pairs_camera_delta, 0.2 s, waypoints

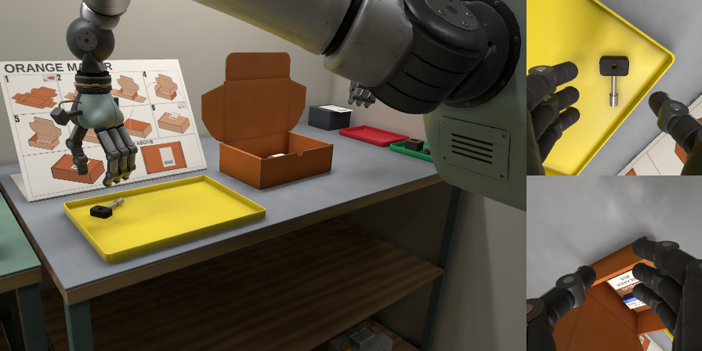R 248 -208 1151, -24 89 39, 17 43 -89, 32, tips 0 -26 145, 23 24 147, 0 24 147, -23 24 147. L -306 -9 810, -6 95 32, -91 -18 37, 62, tips 0 41 145, 23 -39 146, 0 -39 146, -23 -39 146. Base. Camera 367, 5 -94 -33

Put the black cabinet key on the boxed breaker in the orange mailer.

R: position x=-1 y=+0 z=-1 rotation rx=+0.0 ry=+0.0 rz=+0.1 grip=-1 thumb thumb_x=+0 thumb_y=+0 thumb_z=+0 index index_x=+0 index_y=+0 index_z=+0 middle middle_x=+0 middle_y=+0 middle_z=+0 ring ring_x=+0 ring_y=+0 ring_z=+0 | L: position x=-1 y=+18 z=+5 rotation rx=+0.2 ry=-0.3 rz=-0.3 grip=-3 thumb thumb_x=+0 thumb_y=-3 thumb_z=+0 index index_x=+0 index_y=+1 index_z=+0 middle middle_x=+0 middle_y=+1 middle_z=+0 ring ring_x=+0 ring_y=+2 ring_z=+0 | base forward=+0 left=+1 turn_left=+0.0
